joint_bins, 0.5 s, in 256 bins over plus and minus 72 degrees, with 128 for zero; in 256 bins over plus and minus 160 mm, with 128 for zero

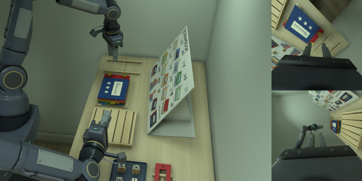R joints -7 51 5 91 79 68 133, 493 113 216, -8 100 0, 0 0 -100, 15. L joints 48 14 9 89 -19 66 -167, 355 528 152, 0 0 -100, -72 69 0, 36. Torso joints 466. Base. Camera 784 -551 966, -21 72 -66, 95 30 2

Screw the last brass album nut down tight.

128 128 128 128 128 128 128 35 129 121 128 130 130 132 123 83 128 128 128 128
